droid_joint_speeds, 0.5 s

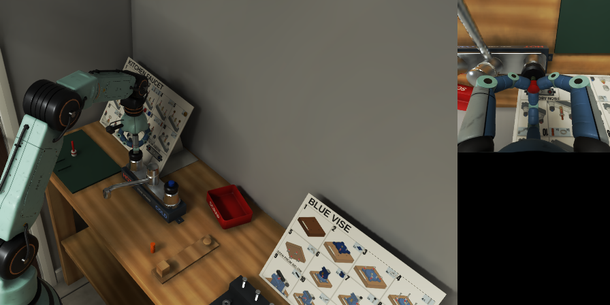R joints -21 21 85 -4 66 -36, 484 180 145, 0 -1 -100, 53 85 -1, 12, tips 0 -14 131, 12 7 131, -12 6 131. Torso joints 254. Base. Camera -189 -810 1125, 59 50 -63, 71 -70 11

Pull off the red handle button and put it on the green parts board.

[-0.22, -0.13, 0.17, -0.03, -0.02, 0.23, 1.00, 0.000, -0.004, 0.001, 0.007, 0.003, 0.006, -0.008, 0.004, 0.006, 0.000, 0.000, 0.000, 0.000]
